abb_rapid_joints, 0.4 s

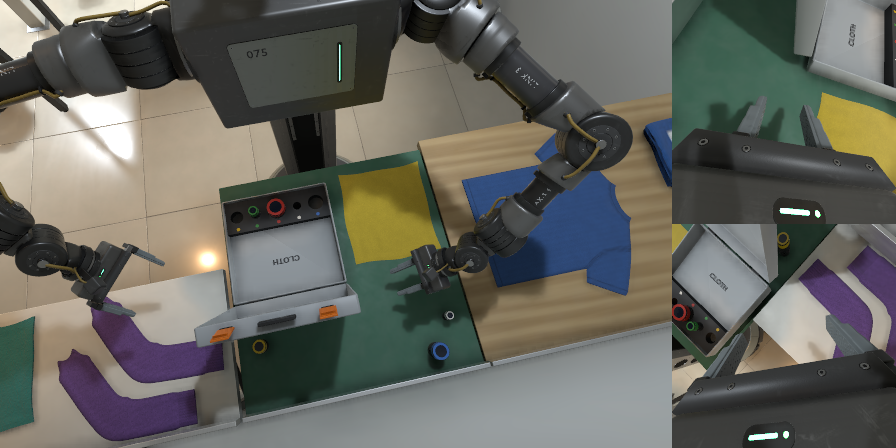R joints 113 86 -124 121 -51 6 -111, 415 -422 204, 29 41 -86, 82 -57 0, 110. L joints 79 43 -124 96 -10 13 -122, 499 161 62, 8 -72 -69, -99 -11 0, 48. Torso joints 809. Base. Camera 601 -17 1008, -29 5 -96, 20 98 -1
T_ROB_R: MoveAbsJ [112.7,86.3,-124.3,120.8,-51.1,6.4,-111.3], vmax, fine, tool0;
T_ROB_R: g_MoveTo 110.0;
T_ROB_L: MoveAbsJ [78.6,42.5,-124.1,96.2,-9.8,13.4,-121.9], vmax, fine, tool0;
T_ROB_L: g_MoveTo 47.8;
Set_torso [809.1];
Set_base [0.0,0.0,0.0];

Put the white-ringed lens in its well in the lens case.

T_ROB_R: MoveAbsJ [112.6,86.3,-124.4,120.7,-50.9,6.3,-111.4], vmax, fine, tool0;
T_ROB_L: MoveAbsJ [80.1,41.6,-124.5,74.3,-12.5,33.7,-124.4], vmax, fine, tool0;
Set_torso [810.0];
Set_base [0.1,0.0,0.0];
